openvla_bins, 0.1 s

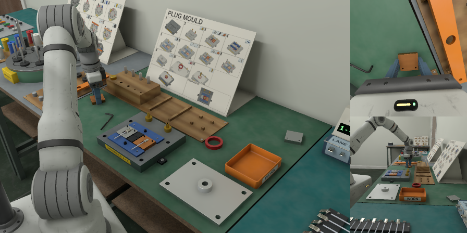R -298 -73 1400, 5 83 56, -37 -51 78, 50. Camera 729, -4 -83 -56

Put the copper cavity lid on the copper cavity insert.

128 124 125 128 127 127 92
